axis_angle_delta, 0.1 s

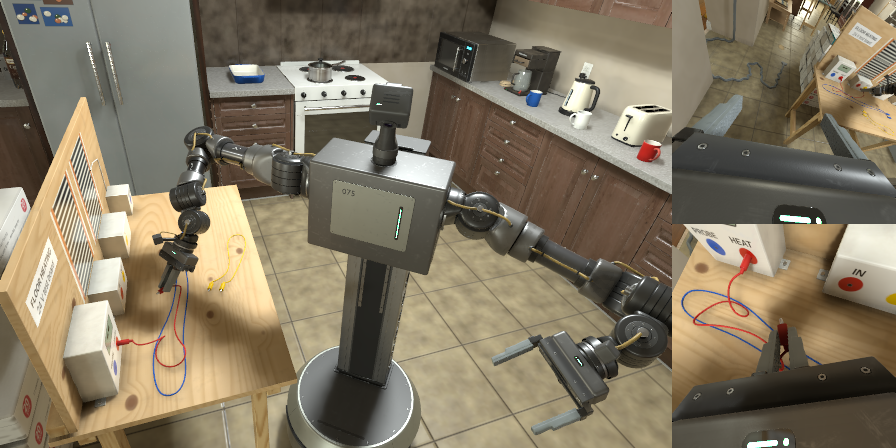R 329 -542 100, 58 -19 -79, -30 -95 1, 13. L 520 377 365, 48 -76 -44, -79 -59 17, 110. Base. Camera 1042 205 976, -79 -26 -56, -35 94 6

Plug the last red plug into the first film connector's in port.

right position: -0.6 -2.1 -0.9; rotation: 0.00 0.00 -1.00 10.0; gripper: 0.0
base: 0.0 0.0 0.0
